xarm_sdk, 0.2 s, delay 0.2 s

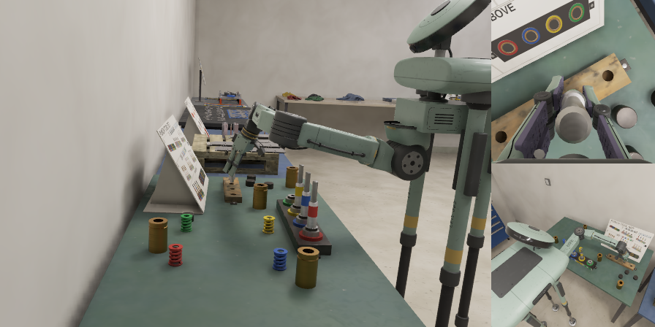R 710 -402 81, 36 -21 -91, -50 -87 0, 24. Base. Camera 806 1280 485, -9 -97 -22, -100 8 5
arm.set_servo_cartesian([710.4, -401.8, 81.4, 179.9, -24.9, -30.0])
arm.set_gripper_position(172)
base.move(0.0, 0.0, 0.0)

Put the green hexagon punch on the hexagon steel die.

arm.set_servo_cartesian([691.2, -374.6, 121.7, 179.9, -24.9, -24.8])
arm.set_gripper_position(0)
